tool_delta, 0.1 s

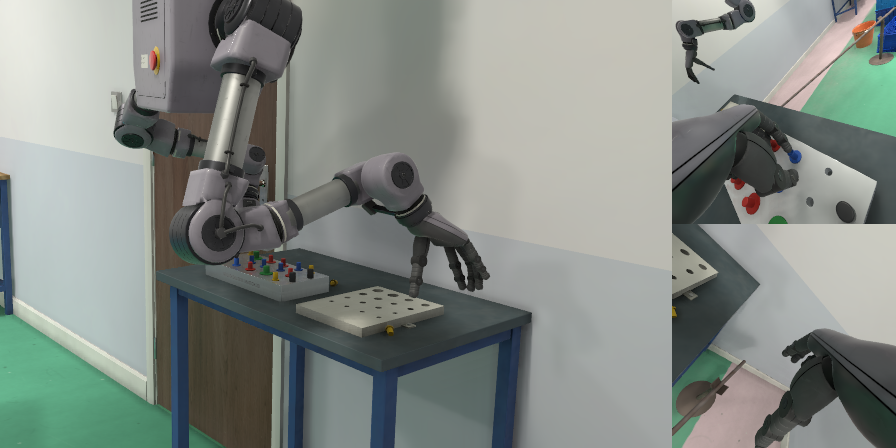R 193 342 1272, 9 98 -16, 85 1 53, 96, tips 15 -12 123, 26 105 124, 5 106 125, -16 106 122, -40 102 103. L -237 430 1899, -7 100 -2, -22 1 98, 13, tips 15 -27 124, 22 -65 125, 5 -44 74, -11 -40 66, -27 -38 59. Base. Camera 500, 1 18 98, 100 -3 0

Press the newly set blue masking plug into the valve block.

R500500500 L500497514500500500501t500500500i500500500m500500500r500500500l500500500 B500500500
